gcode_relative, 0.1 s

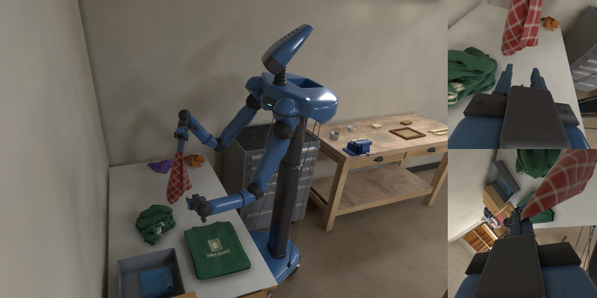R 584 -45 393, 23 68 -70, -37 -60 -71, 6. L 553 161 192, 12 -91 -40, -99 -14 0, 40. Base. Camera 733 1431 1206, -24 -85 -48, -97 25 3

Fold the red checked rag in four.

T1 G91 G1 X-0.9 Y1.8 Z-0.3 A-0.1 B-0.7 C1.2 S5.4
T2 G91 G1 X1.8 Y0.8 Z0.5 A0.0 B0.0 C-0.2 S40.4
